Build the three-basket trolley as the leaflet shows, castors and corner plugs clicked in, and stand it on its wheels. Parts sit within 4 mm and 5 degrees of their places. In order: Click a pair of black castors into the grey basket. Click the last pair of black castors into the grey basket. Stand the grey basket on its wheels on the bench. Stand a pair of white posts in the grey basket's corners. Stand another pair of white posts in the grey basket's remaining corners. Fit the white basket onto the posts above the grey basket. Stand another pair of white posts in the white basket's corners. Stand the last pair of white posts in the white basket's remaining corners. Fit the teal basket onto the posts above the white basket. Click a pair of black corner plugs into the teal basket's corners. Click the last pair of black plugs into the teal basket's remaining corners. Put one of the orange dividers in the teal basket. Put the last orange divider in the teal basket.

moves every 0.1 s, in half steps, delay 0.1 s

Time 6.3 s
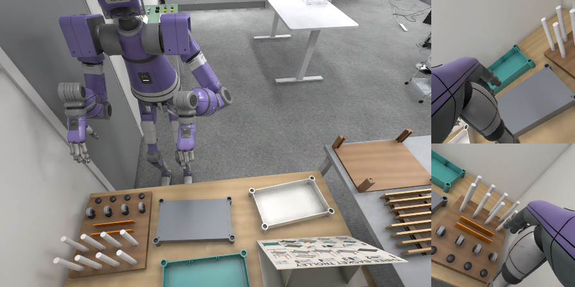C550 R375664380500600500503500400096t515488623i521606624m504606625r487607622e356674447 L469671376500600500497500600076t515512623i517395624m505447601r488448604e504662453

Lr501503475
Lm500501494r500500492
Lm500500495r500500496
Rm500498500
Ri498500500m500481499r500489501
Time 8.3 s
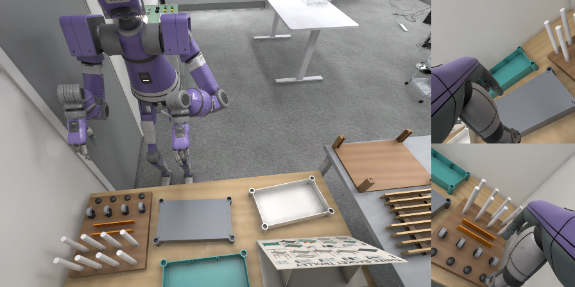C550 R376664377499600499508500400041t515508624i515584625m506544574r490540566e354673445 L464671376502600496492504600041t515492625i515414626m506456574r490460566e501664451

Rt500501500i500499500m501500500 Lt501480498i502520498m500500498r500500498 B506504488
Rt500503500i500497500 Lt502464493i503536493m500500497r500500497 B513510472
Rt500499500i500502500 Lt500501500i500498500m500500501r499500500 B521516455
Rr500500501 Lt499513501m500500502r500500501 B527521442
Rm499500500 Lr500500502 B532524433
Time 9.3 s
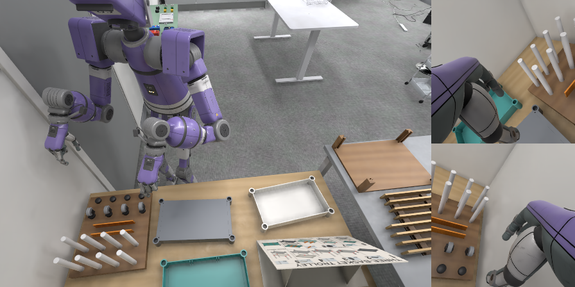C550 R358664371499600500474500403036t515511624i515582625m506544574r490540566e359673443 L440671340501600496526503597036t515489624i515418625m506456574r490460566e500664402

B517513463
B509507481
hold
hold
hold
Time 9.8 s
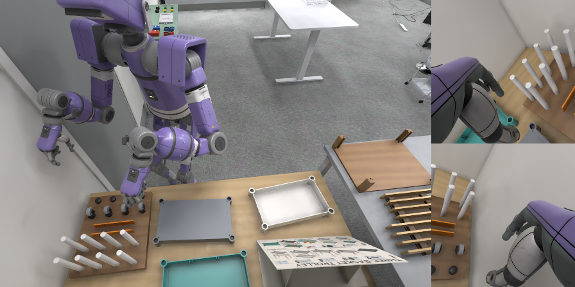C550 R352664370499600500466500406036t515511624i515582625m506544574r490540566e360673441 L431671332501600496534503594036t515489624i515418625m506456574r490460566e496664386

hold
hold
hold
hold
R502538484500492502500e479500527 L475534511494492499500
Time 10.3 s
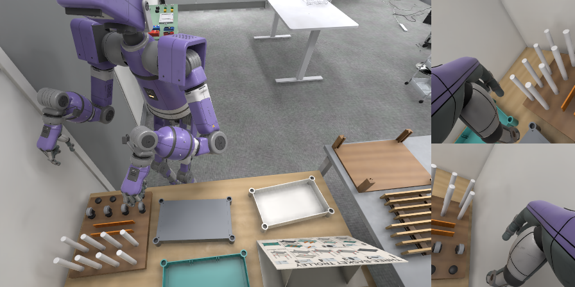C550 R352664371499600500466500406036t515511624i515582625m506544574r490540566e360673441 L431671332500600496534504594036t515489624i515418625m506456574r490460566e496664386

R501578466501482504500e478504545 L448570521488482498500
R500600458501478504500e490508544 L433590529483478496500
R502600455499478504500 L433588529481478496500
R506602455499478506500 L433590529482478498500
R506602455499478506500 L433588529482478498500
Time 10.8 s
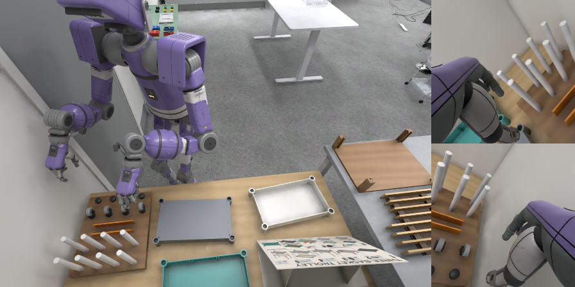C550 R352684362495600500480499402036t515511624i515582625m506544574r490540566e357674449 L418689337504599485519514597036t515489624i515418625m506456575r490460566e488671395

R504600457501478504500 L433588529481478496500
R502600457501478504500 L435588529481478496500e433518539
R502598455499478506500 L435590529484478498500e428512534
R504602455499478506500 L433590529484476498500e417506531
R504598455499478504500 L433588527484478498500e408498524
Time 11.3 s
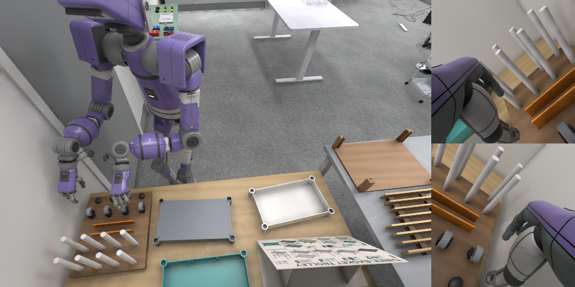C550 R353710350490600500499500400036t515511624i515582625m506544574r490540566e358674448 L402712344511595472500528596036t515489624i515418625m506456575r490460566e470677406

R505594459499478504500 L437584527484480498500e410488506
R501558474 L464552515488488500500e443488494
R501524490498494502500 L489520506
R504502497
L502500502502500500500
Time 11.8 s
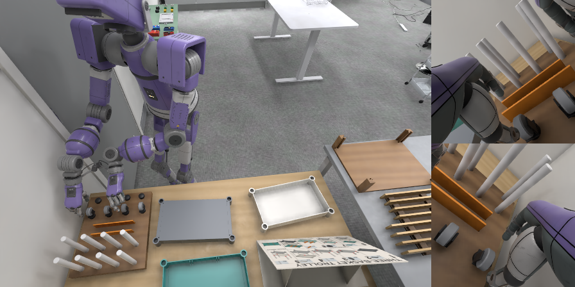C550 R353725343487599499512500401036t515511624i515582625m506544574r490540566e358672442 L392725348516592464489538592036t515489624i515418625m506456575r490460566e453675408

hold
hold
R498528500t500503500i500497500 L498528500t500496500i500503500e494494485
R498552500t500505500i500495500 L498552500t500494500i500505500e486490474
R498554500i500495500e499498492 L500554498e484488472
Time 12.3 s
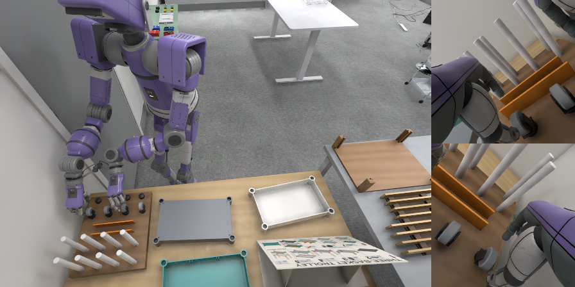C550 R353729344488599499512500401035t515512624i515581625m506544574r490540566e358672442 L391729348516592464489538592034t515487624i515419625m506456575r490460566e453675407

R498536498t500504500i500495500e487494494 L500538498t500496500i500505500e487490478
R498520500t500504500i500495500e487494496 L500522500t500497500i500505500e492492483
R500508500i500495500 Lt500497500i500505500e496496488
R500502500t500504500i500495500 Lt500496500i500505500
Rt500504500i500495500 Lt500496500i500505500
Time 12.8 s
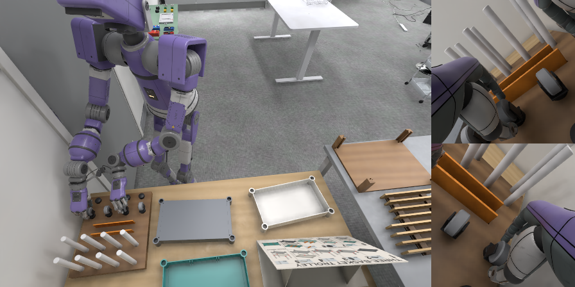C550 R353735343487599499512500401025t515519624i515573625m506544574r490540566e357671440 L391735348516592464489538592024t515481624i515426625m506456574r490460566e450672402

Rt500504500i500495500 Lt500496500i500505500
Rt500504500i499500500 Lt500501500i500502500
Rt501515497i502485496m500500499r500500498 Lt501485497i501515496m500500498r500500499
Rt502531490i504469489m500500497r500500497 Lt503468490i504531489m500500497r500500497
Rt504542482i507458480 Lt505456481i507541480m500500497
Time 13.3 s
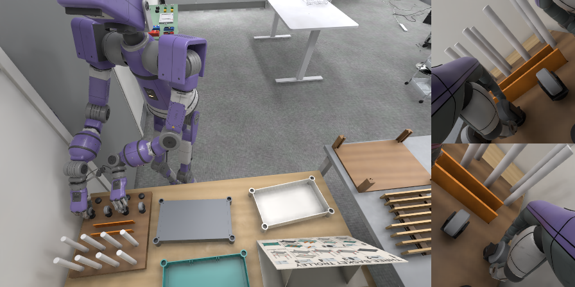C550 R353735343487599499512500401019t516523624i515570625m506544574r490540566e357671440 L391735348516592464489538592020t515478624i515430625m506456573r490460566e450672402

Rm500500497r500500497 Lm500500497r500500497
Rt504542481i508458479m500500497r500500497 Lt505456481i508541480m500500497r500500497
Rm500500497 Lt504458481m500500497
R500496500m500500497r500500497 Lm500500497r500500497
R500474502
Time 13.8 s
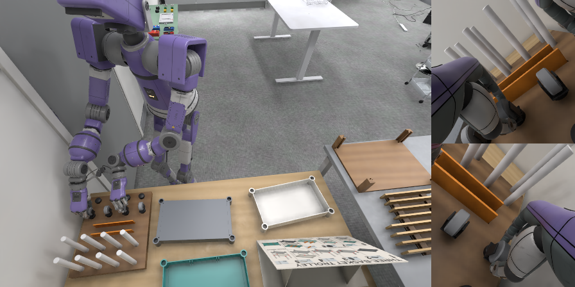C550 R353735343487599499512500401017t515525624i515571625m506544569r490540561e357671440 L391735348516592464489537592017t515476624i515430625m506456569r490460561e450672402

R499450508t504540482i507456479m500500497r500501497 Li508542479m500500497r500499497
R494436533500502500500
R492434560500504500500i507456478m500500497r500501498 L500496500m500500497r500499498
R489436580500506500500 L500474500
R488436588502506500500m500501498r500501498 L504448497m500499498r500499498
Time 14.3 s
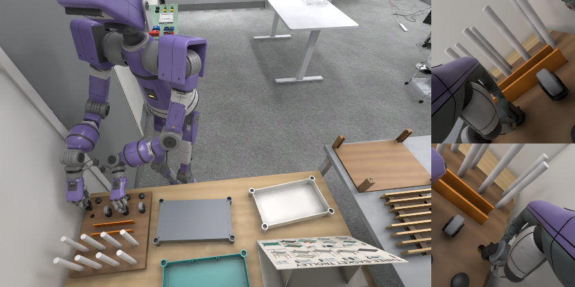C550 R352722352487599498510499400017t515525624i516571625m506544565r490541558e354672448 L391735348516592464490537592017t515476624i514430625m506456565r490459557e450672402

R488438590502506500500 L511424492
R489444584502506500500 L522412487500502500500
R493464555 L530402484500504500500e552498469
R497486523 L534398481500504498500e552494463
L536396479500504498500e544490464
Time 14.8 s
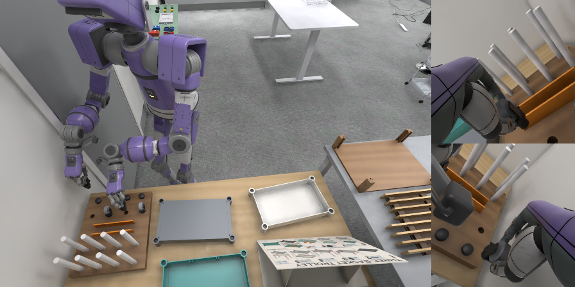C550 R349709370487599499505500400018t515525624i516571625m506545563r490542556e348671468 L396713346515592464491537592018t515476624i514430625m506455563r490458556e460673397

L536394479500504500500e540488466
L536394479500504500500e532486469
L534402481500504498500e520494485
L521440489e508500499
L509476495e503502504
